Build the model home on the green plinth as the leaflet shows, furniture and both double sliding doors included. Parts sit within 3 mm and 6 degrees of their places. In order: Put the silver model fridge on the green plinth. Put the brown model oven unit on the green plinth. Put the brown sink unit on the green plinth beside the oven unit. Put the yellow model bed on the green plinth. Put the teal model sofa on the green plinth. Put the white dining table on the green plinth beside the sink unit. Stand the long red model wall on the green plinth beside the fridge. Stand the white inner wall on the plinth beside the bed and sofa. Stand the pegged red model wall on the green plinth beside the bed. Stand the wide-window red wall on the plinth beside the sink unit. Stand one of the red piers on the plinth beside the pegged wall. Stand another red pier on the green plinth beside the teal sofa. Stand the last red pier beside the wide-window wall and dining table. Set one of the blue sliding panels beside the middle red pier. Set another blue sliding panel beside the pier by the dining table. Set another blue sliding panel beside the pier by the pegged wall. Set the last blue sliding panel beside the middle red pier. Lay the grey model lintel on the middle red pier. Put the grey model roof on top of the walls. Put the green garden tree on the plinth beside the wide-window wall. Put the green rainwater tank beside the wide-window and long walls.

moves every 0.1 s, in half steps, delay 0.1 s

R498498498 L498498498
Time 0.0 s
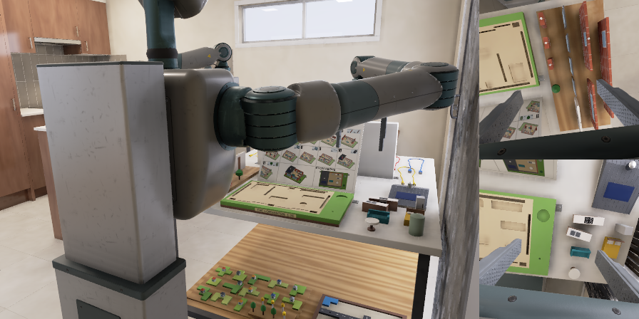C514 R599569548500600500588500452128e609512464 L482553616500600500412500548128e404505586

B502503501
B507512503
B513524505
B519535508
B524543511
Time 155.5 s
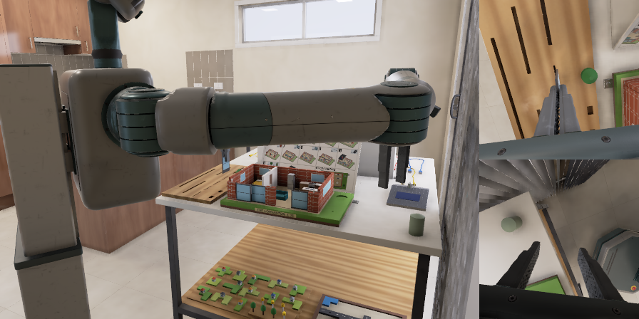C514 R599579480500600499416500446066e562520404 L483599637500600500587500450003e398532625

L554424396500546500500
L558442385500550500500
L561454379500552502500e581486491
L562464377500554500500e590486486
L562470375498554500500e597484482
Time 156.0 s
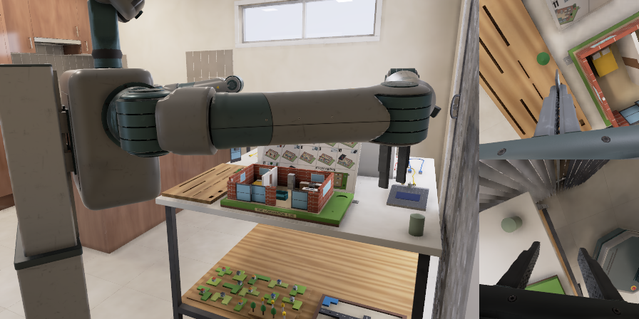C514 R599579480500600499416500446066e562520404 L495583614500600501564500423003e411527624

L562476373498554500500e600490476
L564480374498554500500
L564484374500556500500
L564490374500556500500
L564496374500556500500
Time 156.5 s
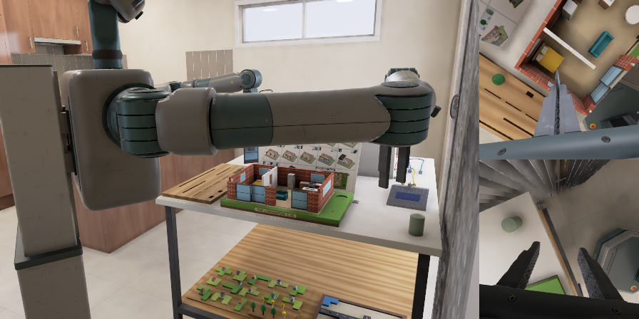C514 R599579480500600500416500446066e562520404 L510578586500600500526500403003e433525619

L564500374498554500500
L562504375498554500500
L562510375498554500500
L562520377500556498500
L559530383500552498500
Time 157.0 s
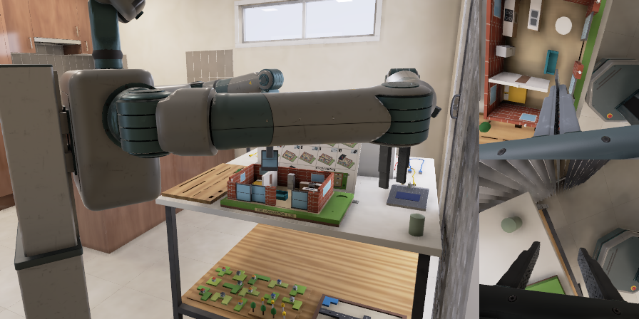C514 R599579480500600500416500446066e562520404 L526578557499600500482500402003e458525606

L546548407500542498500
L532564437498528498500
L514578468
L504580489498506500500
L498566500
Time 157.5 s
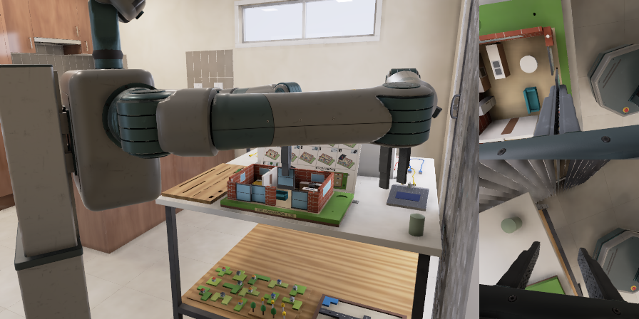C514 R599579480500600500416500446066e562520404 L536590538500600500454500411003e472532594

L498546500
L496526499
hold
hold
L498498502
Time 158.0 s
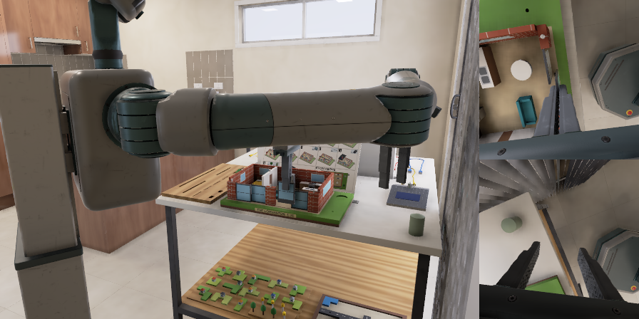C514 R599579480500600500416500446066e562520404 L536601538500600500453500412003e472538594

hold
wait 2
L496498501
L495498503
hold
hold
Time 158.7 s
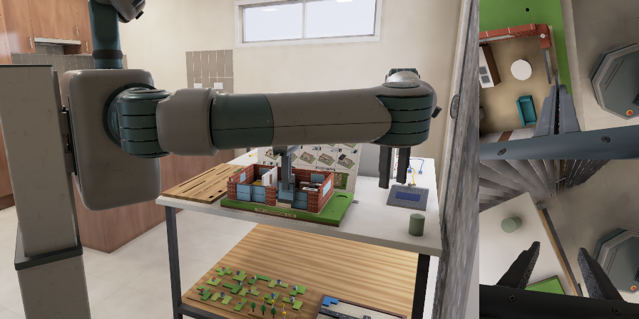C514 R599579480500600500416500446066e562520404 L536601538500600500454500411003e472538594

hold
L495508507506500511500
L493516513512498521500
L494518511511498518500
L497514504506500509500
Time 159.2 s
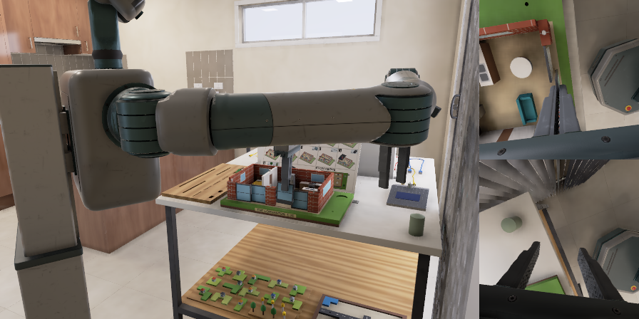C514 R599579480500600500416500446066e562520404 L535602540494600503454500411003e474538592

L498512502
L496510501
L498508502
L498504500
L500502498
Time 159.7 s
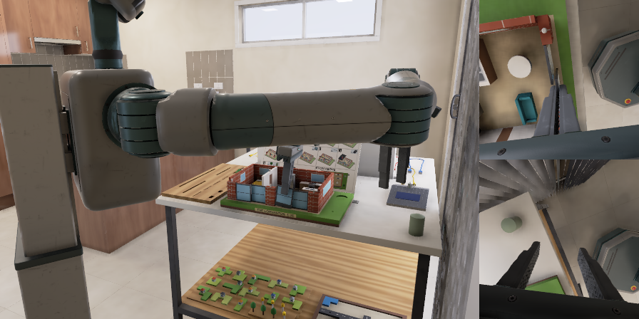C514 R599579480500600500416500446066e562520404 L535605540489599506454500411003e476539590

L500500498
L498502500499500496500
L496506501496500491500
L493508503492500486500
L491508504491500484500
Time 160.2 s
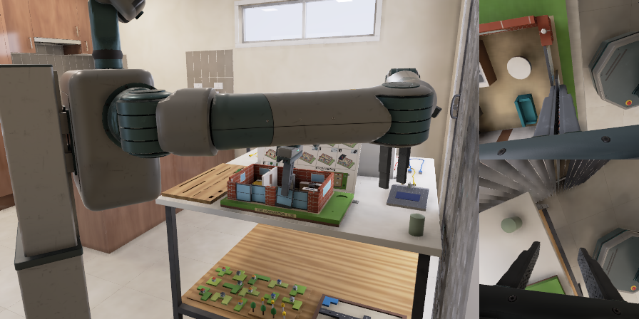C514 R599579480500600500416500446066e562520404 L535607540491599505454500411003e475539590

L491508504492500486500
L493506503
L496504501498500498500
hold
hold
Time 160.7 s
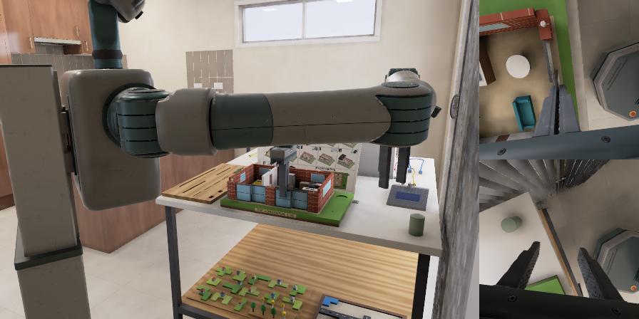C514 R599579480500600500416500446066e562520404 L534608541500600500454500411003e469542595

L498502500500500500525
hold
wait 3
L496502501
L496494501
L496474501
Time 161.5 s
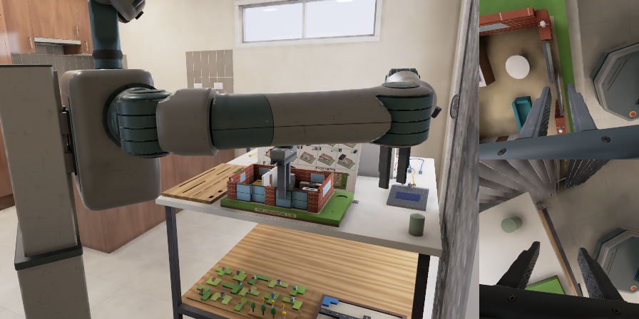C514 R599579480500600500416500446066e562520404 L534609541500600500454500411028e469542595

L495448503
L480426510e493454515
L459416523
L429420540
L406430554
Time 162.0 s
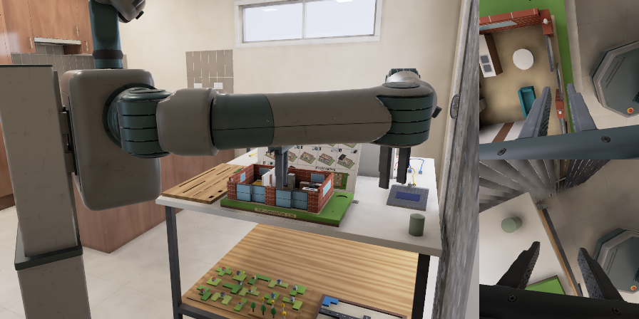C514 R599579480500600500416500446066e562520404 L531597542500600500454500411028e467535598

L389448562
L389462562
L409488552
L436506535
L466512518
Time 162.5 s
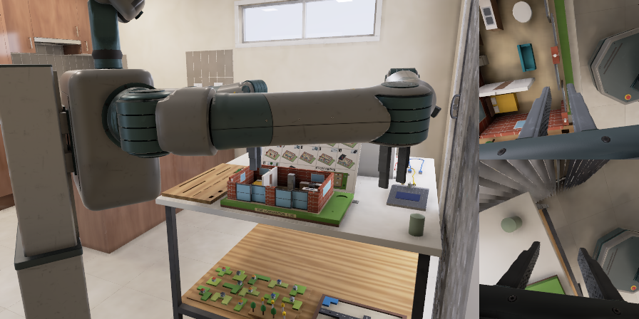C514 R599579480500600500416500446066e562520404 L509586555501600500454501411028e447530612

hold
hold
hold
hold
hold
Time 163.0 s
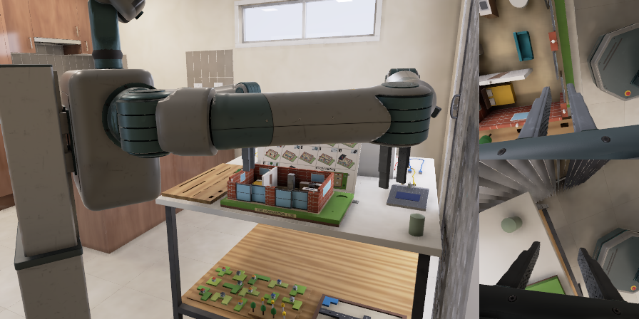C514 R599579480500600500416500446066e562520404 L505588557500600500454500411028e443531614

B498504498
B495511494
B492519490
B488526487
B485533484
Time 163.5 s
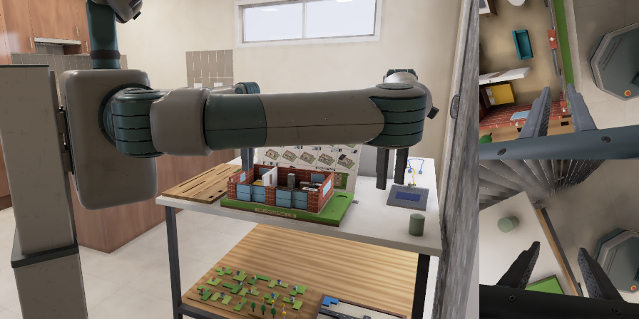C514 R595579479500600500415500448066e554520404 L503588559499600500452500412028e441531618

B482540481
B480546478
L498500502 B478551475
B476555473
B475558471
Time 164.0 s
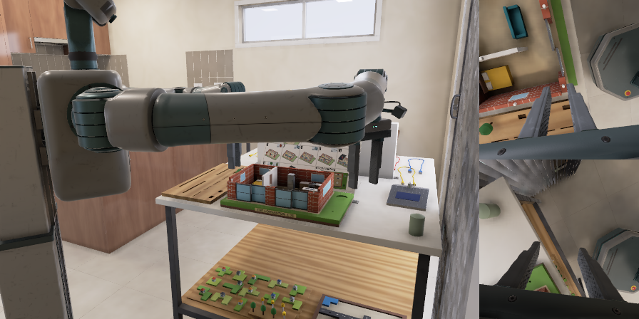C514 R577579481500600500411500454066e533520408 L491588567500600500446500416028e435531629

B474561470
B473563469
B473564469
B473563469
B473562469
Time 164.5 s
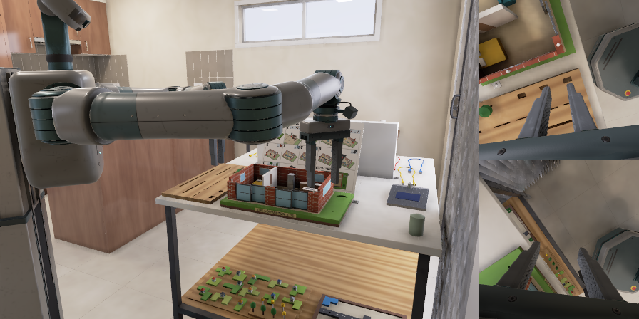C514 R550579485500600500406500465066e498520418 L475588580500600500436500423028e426531649

B474560470
B476557472
B477552474
B479547477
B482542479
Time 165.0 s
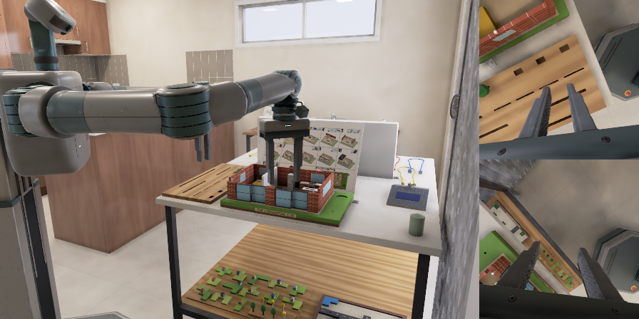C514 R525579492500600500403500476066e466520431 L461588595500600500428500430028e421531669

B484536482
B487529485
B490522489
B493515493
B497507497
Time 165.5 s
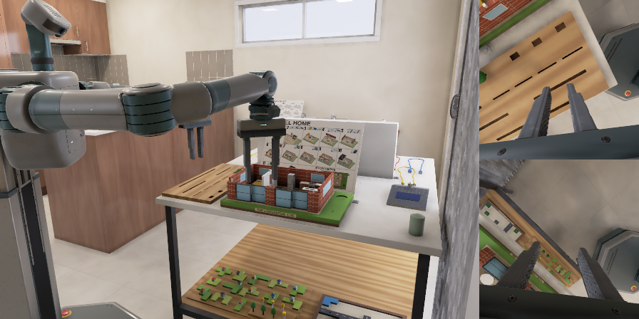C514 R511579497500600499402500482066e449520440 L454588604500600500424500435028e418531680

B499503498
B499505495
B498510491
B498516487
R495494505500500498500 B497521483
